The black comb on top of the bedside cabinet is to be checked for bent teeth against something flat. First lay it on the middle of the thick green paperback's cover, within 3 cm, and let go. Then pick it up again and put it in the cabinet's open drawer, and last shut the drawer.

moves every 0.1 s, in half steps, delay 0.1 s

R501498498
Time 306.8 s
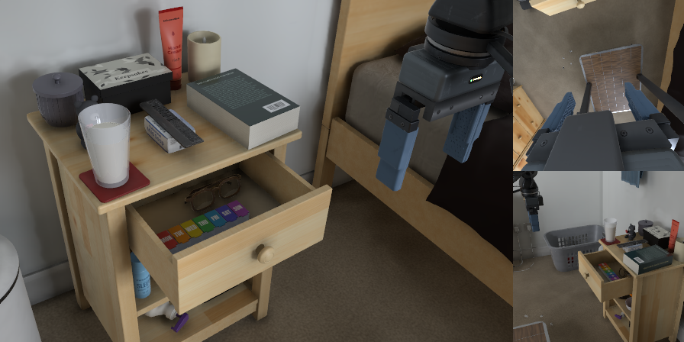C537 R548578364501600500584499554094e610524299

R502504499
R502516501e500518500
R502534501e500536500
R501546498e500546500
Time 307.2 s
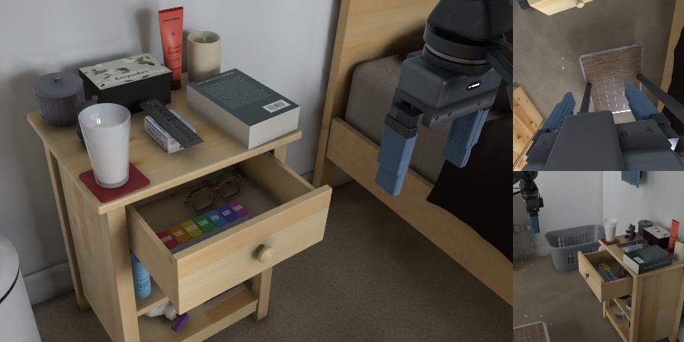C537 R548580365501600500584499554094e610524299

R501548498e502544501
R501544498e500542500
R500536500e500542500
R501520498e498538499
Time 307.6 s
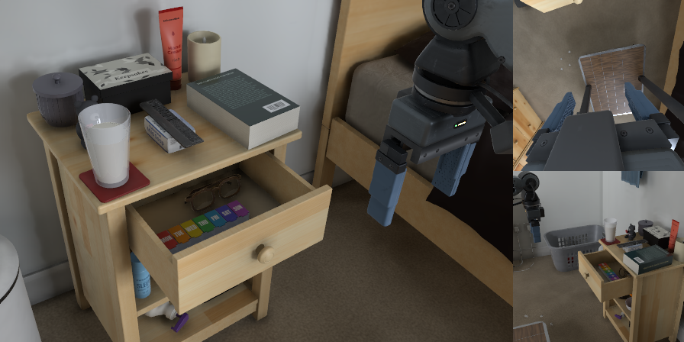C537 R548591364501600500584499554094e610534299

hold
R502498501
R502498501
hold
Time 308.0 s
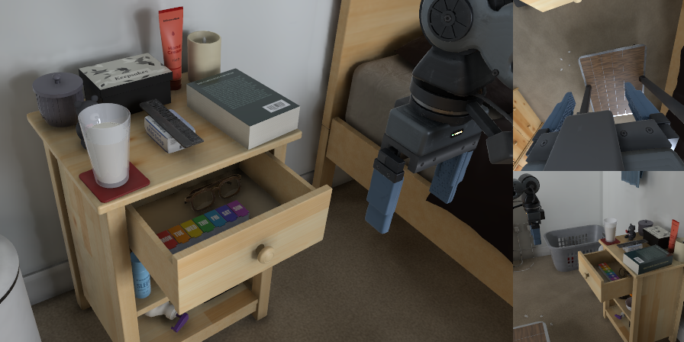C537 R548592364501600500584499554094e610539299

hold
R491500512
R478500529500500500494
R460502551
R445506566500498500490
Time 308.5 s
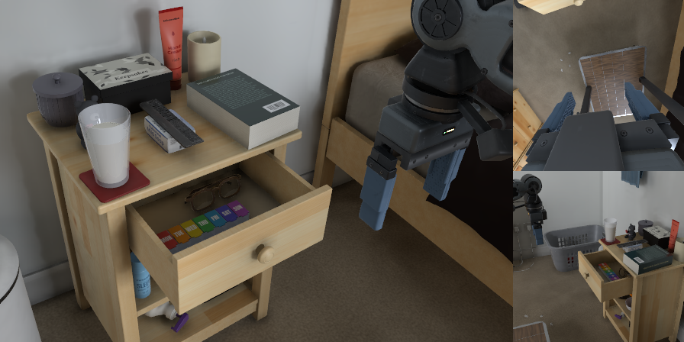C537 R546593367501600500584499553094e607542302

R436508578
R433506582500498500486
R433506584
R433506584501498502496
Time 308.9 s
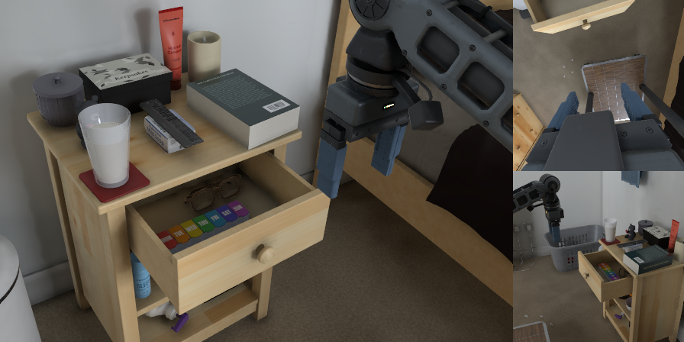C537 R533594382501600500584499554080e593556319

R435506582
R434506580500498500495
R433506582
R433506582499500502496
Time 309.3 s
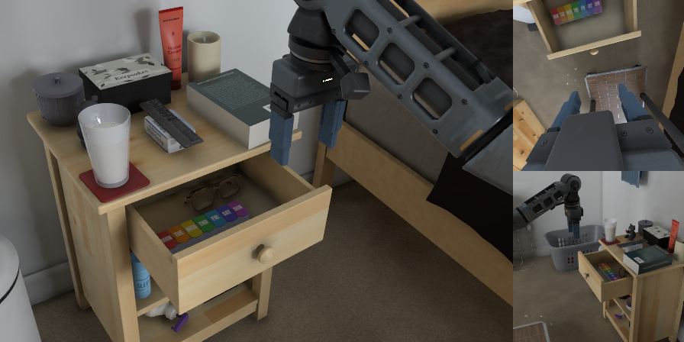C537 R519596400501600500583499555071e581564342

R433506582501500502500
R433506584501498502496
R433506582
R433508582499498502495
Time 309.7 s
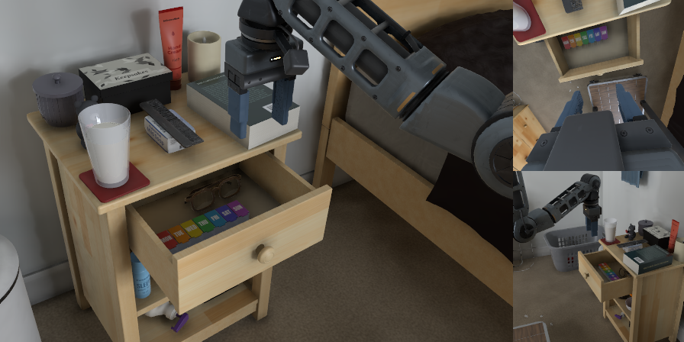C537 R504598418501600500583499556063e573566366

R431508581
R431508581499498502497
R431510581
R434516578
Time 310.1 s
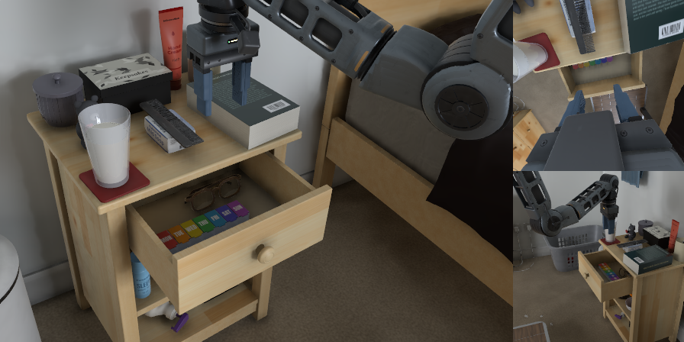C537 R490600435501600500582499557055e564562389

R440520571
R448522563
R458522549
R467522539501500502497
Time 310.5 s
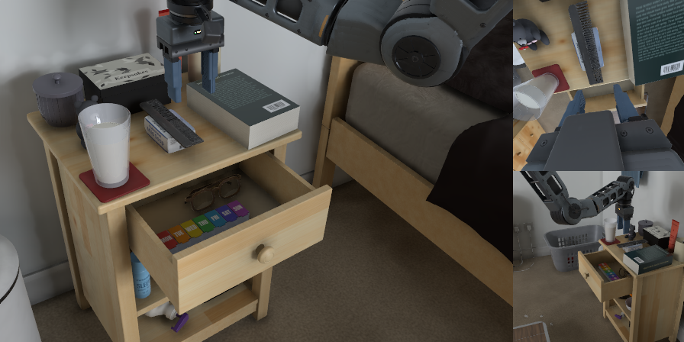C537 R477604450501600499582500557055e554554405

R477516525
R486510515
R494506507
R497502503
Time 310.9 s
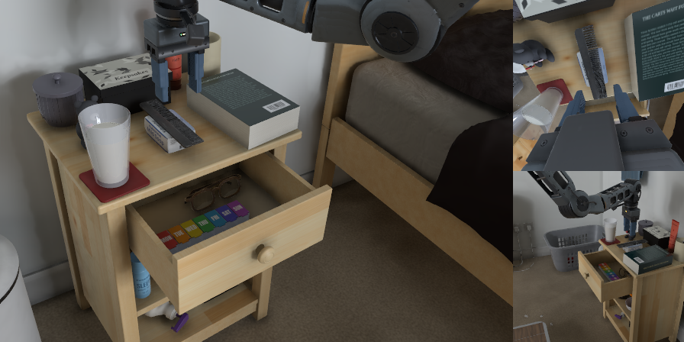C537 R471608457500600500582500557055e549549410

hold
hold
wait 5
R502494499
R502492499
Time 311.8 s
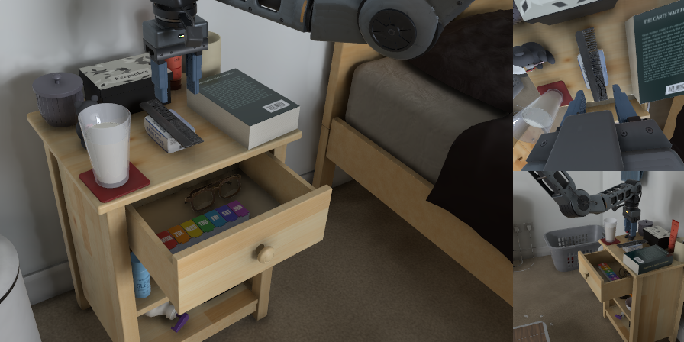C537 R471609457500600500582500557052e548549410

hold
hold
hold
R493512504500498500500
R485530511
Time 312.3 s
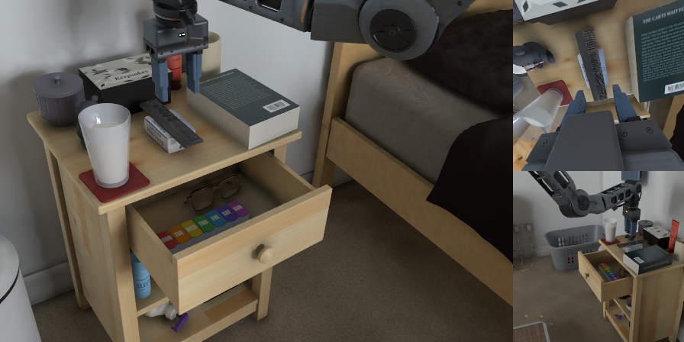C537 R471609457500600500582500557052e548549410

R480544513500498500500
R481552516500498500500
R486550513502498501500
R494542507
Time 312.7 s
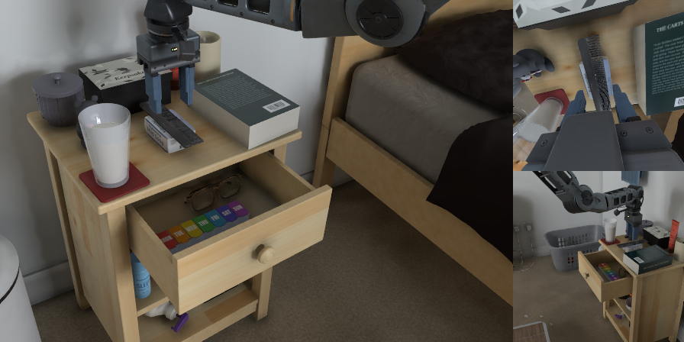C537 R467618460500600500581500558052e543545413

R498528499
R500516500
R500508500
R500502500
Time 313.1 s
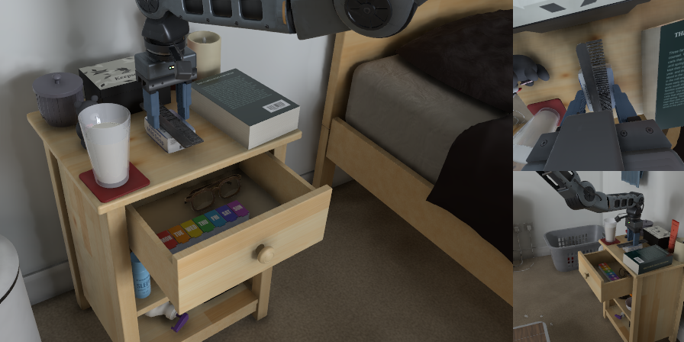C537 R466625461500600500581500558052e540543413

hold
R502498499
hold
hold
hold
R502496499500500500482
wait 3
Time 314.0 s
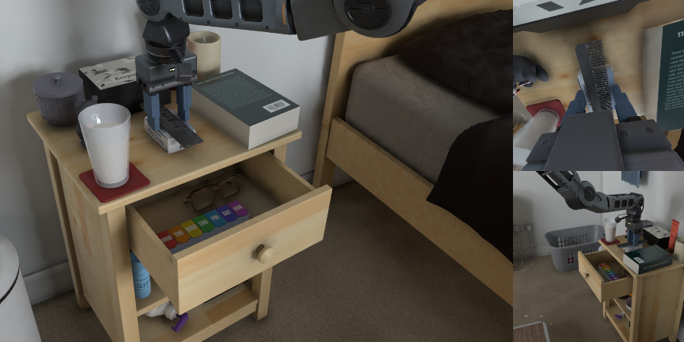C537 R466626461500600500581500558052e540543413

hold
hold
R500494500
R500480500
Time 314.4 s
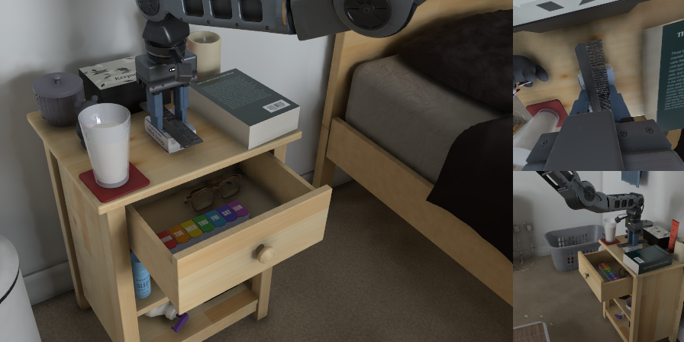C537 R466626461500600500581500558039e540543413

R502462501e513500507
R511440505500498500500e525506509
R526430513
R550446530500496500500
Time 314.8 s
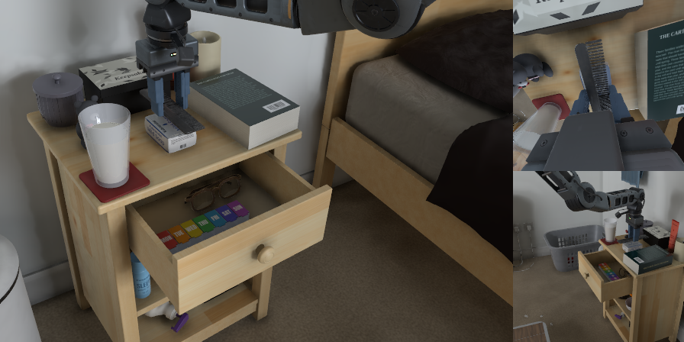C537 R467617462500600500581500559039e542544414

R573470546
R585488553498496499500
R589494554499494498500
R583498553501494498500
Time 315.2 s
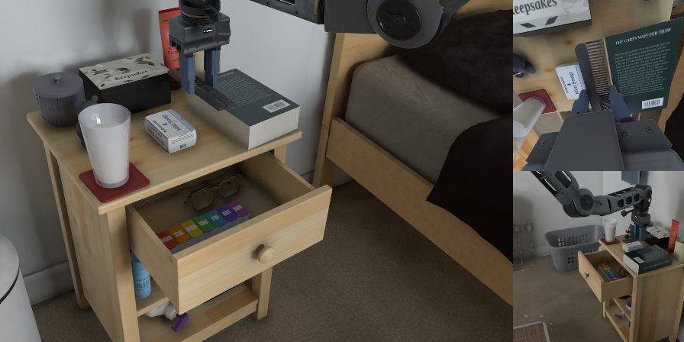C537 R482612471500600500579501561039e552547415

R574498548500496500500
R564504539500496500500
R548510529
R529514516
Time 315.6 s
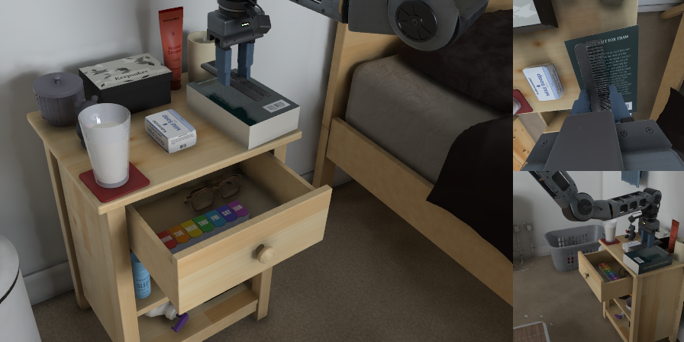C537 R497613481500600500577500564039e559548416

R514512508
R503508503
R502502501
hold
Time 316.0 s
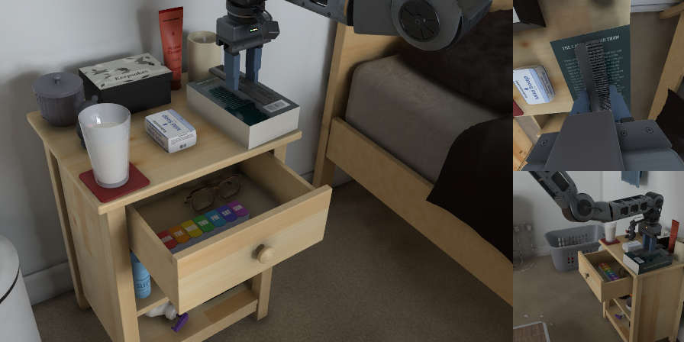C537 R499616483500600500577500564039e561548417

hold
R502510501
R502524501
R500524500
R501516498
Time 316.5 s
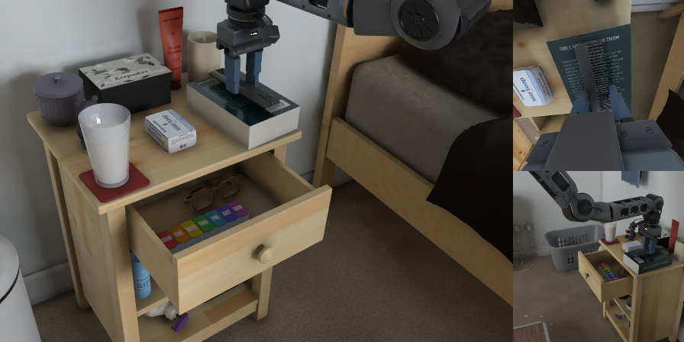C537 R500618483500600500577500564039e560548417

R502508499
R502502499500500500515
hold
hold
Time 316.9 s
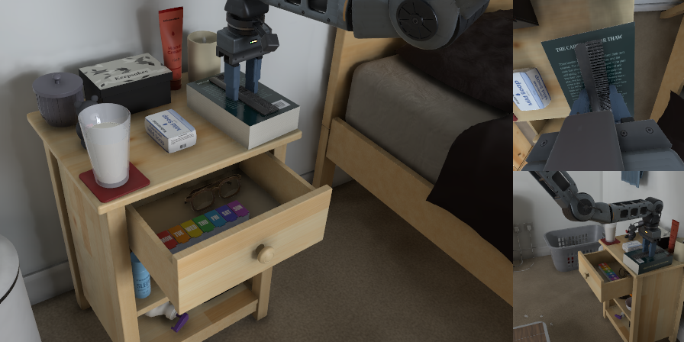C537 R500621483500600500577500564039e560548417

hold
hold
hold
hold
R500482500
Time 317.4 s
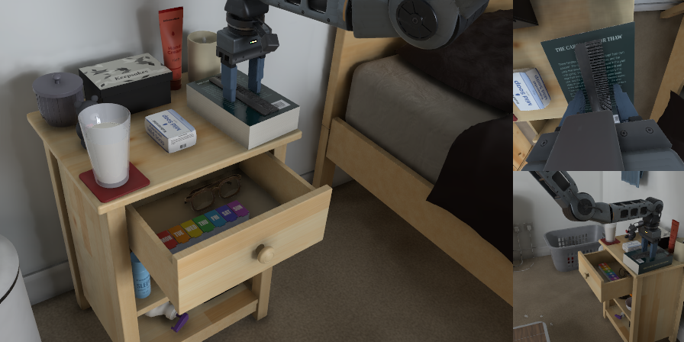C537 R500621483500600500577500564054e560548417

R501466498
R502454499
R502454499e511500505
R500460500
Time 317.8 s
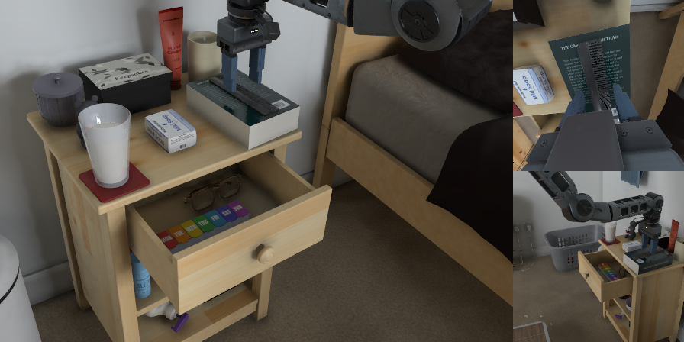C537 R500615483500600500577500564054e561549417

R500470500
R501482498
hold
hold
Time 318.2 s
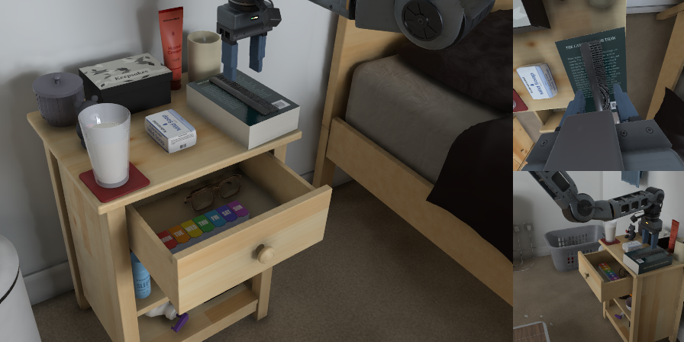C537 R500610483500600500577500564054e562548418

hold
R501514498
R501532498
R501542498
R500540500
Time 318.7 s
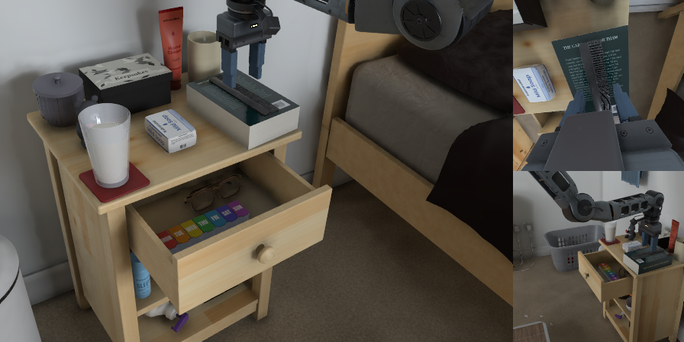C537 R500615483500600500577500564054e561548417

R501530498
R501518498
R501510498
hold
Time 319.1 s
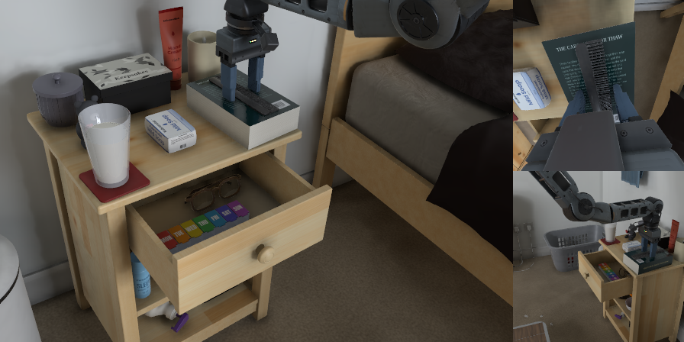C537 R500621483500600500577500564054e560548417

R500500500
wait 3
R501498498502500501480
hold
hold
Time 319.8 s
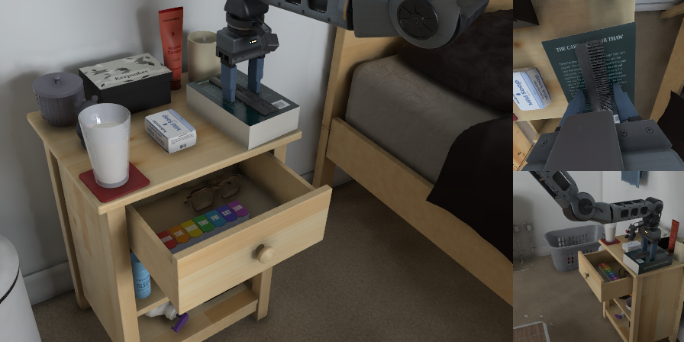C537 R499621483500600500576500564054e560548417

hold
hold
R502498501
hold
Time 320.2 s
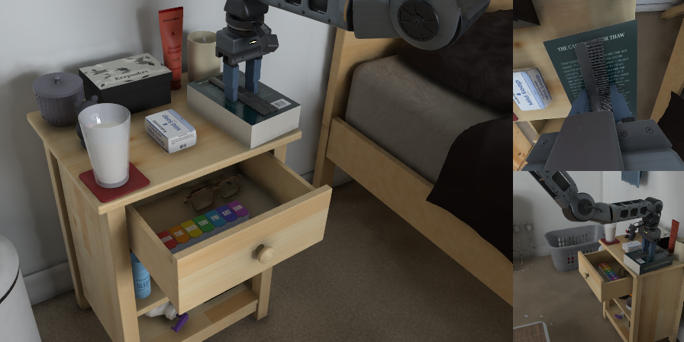C537 R499621483500600500577500564040e560548417

hold
R502494501500502500494
R502478499500504500500
R502464492502510499500
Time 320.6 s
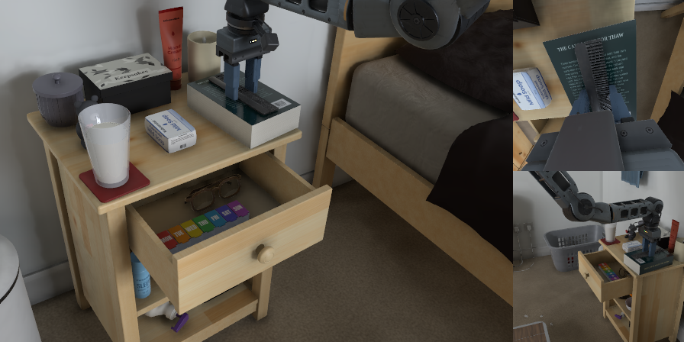C537 R500621483500600500577501564039e560548417

R500456475501520498500
R498460458500530500500
R498472444500534500500
R498488437500538500500
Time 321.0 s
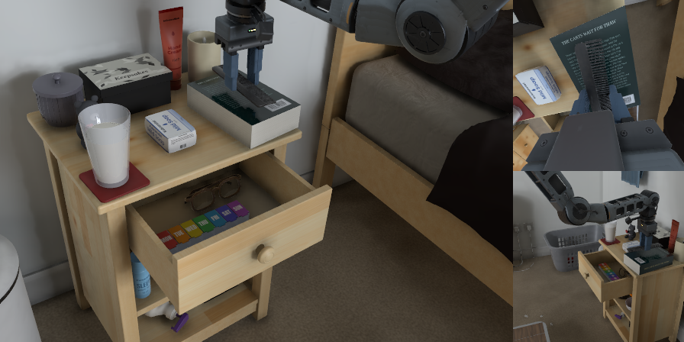C537 R499613477500600501586500550039e562551413

R499496434500538500500
R499498434499538502500
R499496434500538500500
R499496434500538500500
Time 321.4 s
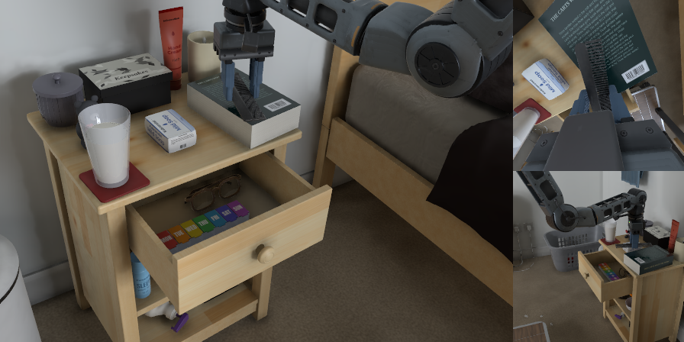C537 R499613463500600500597500525039e564557402

R498496435500538500500
R501498434500538500500
R501498434500538500500
R499498434499538502500
